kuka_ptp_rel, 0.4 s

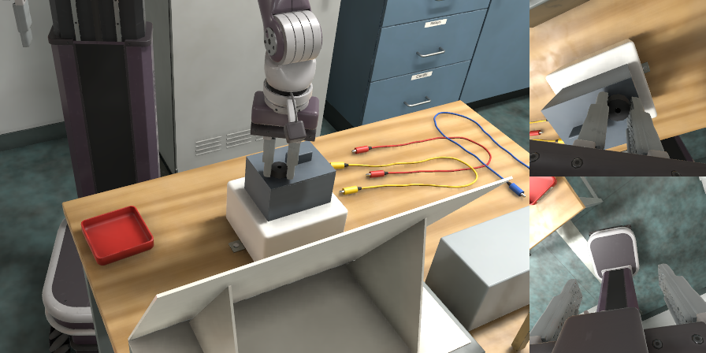R joints -19 11 27 116 0 27 19, 349 -86 291, -1 0 -100, 0 -100 0, 94. L joints 21 60 15 59 0 46 150, 546 373 179, 0 0 -100, -17 -99 0, 25. Torso joints 906. Camera 1278 253 777, -76 10 -64, 8 99 7

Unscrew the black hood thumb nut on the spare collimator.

R: PTP_REL {A1 -0.03, A2 -0.08, A3 0.02, A4 0.10, A5 -0.01, A6 -0.06, A7 0.04}
L: PTP_REL {A1 0.03, A2 -0.30, A3 0.23, A4 0.25, A5 0.10, A6 -0.31, A7 7.67}
L: GRIP(39.8)
